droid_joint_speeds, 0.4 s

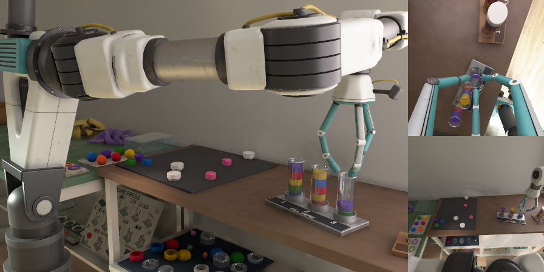R joints 108 76 -95 88 -88 96 24, 516 -463 126, 0 0 -100, -98 19 0, 33, tips 0 -24 199, 19 11 199, -20 11 199. Torso joints 269. Base. Camera -293 -916 388, 64 73 -21, 75 -66 0

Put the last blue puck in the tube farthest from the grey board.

[0.07, -0.09, 0.09, 0.17, 0.06, 0.14, 0.27, 0.77, 0.000, -0.003, 0.000, 0.004, 0.002, 0.000, -0.004, 0.002, 0.000, 0.000, 0.000, 0.000, 0.000]
